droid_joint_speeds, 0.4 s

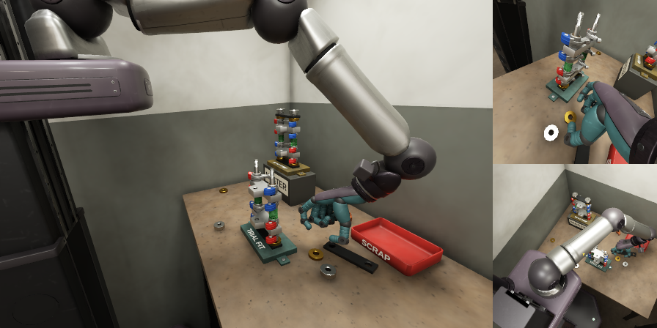R joints 17 95 -21 48 -141 -84 36, 452 -168 56, -34 -8 -94, -29 96 2, 29, tips 16 16 107, 16 78 107, 7 43 74, -10 40 66, -21 39 59. Torso joints 902. Base. Camera 165 -512 372, 33 89 -30, 93 -36 -6

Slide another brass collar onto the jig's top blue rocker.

[-0.02, 0.12, -0.09, -0.13, 0.10, -0.05, -0.01, 0.70, 0.000, 0.000, 0.000, 0.000, 0.000, 0.000, 0.000, 0.000, 0.000, 0.000, 0.000, 0.000, 0.000, 0.000, 0.000, 0.000, 0.000, 0.000, 0.000]
